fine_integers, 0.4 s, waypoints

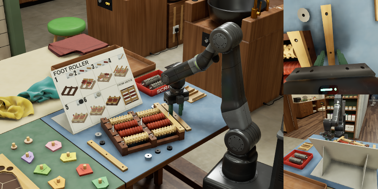R 437 -82 21, 0 0 -100, -50 -87 0, 40. Base. Camera -529 1541 1168, 51 -71 -48, -81 -58 -1
43732,-8210,2106,-30309,8125,-52,3992,0,0,0

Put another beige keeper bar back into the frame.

43753,-8209,1630,-30317,8085,-88,1392,-20,13,-2
